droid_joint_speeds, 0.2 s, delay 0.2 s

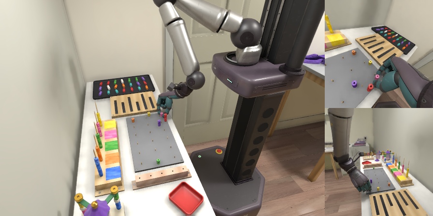R joints 31 68 32 136 38 -74 15, 395 -45 16, 31 14 -94, 40 -91 -1, 9, tips 15 29 125, 15 64 126, 7 43 74, -10 40 66, -21 39 59. Torso joints 755. Base. Camera 614 699 611, -23 -78 -59, -96 29 -1

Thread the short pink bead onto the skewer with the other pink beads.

[-0.01, 0.00, 0.00, 0.00, 0.01, 0.00, 0.00, 1.00, 0.001, 0.011, -0.001, 0.003, -0.016, 0.001, 0.000, 0.000, 0.000, 0.000, 0.000, 0.000, 0.000, 0.000, 0.000, 0.000, 0.000, 0.000, 0.00]
